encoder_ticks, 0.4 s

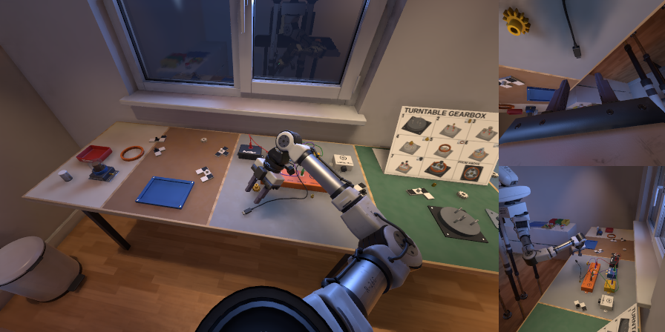R joints 53 71 -81 102 107 -96 100, 668 74 863, -35 44 -83, -75 -66 -3, 49. Torso joints 614. Base. Head 10 44. Camera 251 14 1409, 71 12 -69, 17 -98 0
2653,2857,1125,3211,3262,955,3183,49,614,0,0,2048,2161,2549

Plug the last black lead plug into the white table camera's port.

2645,2815,1102,3184,3259,971,3188,49,614,0,0,2048,2163,2549
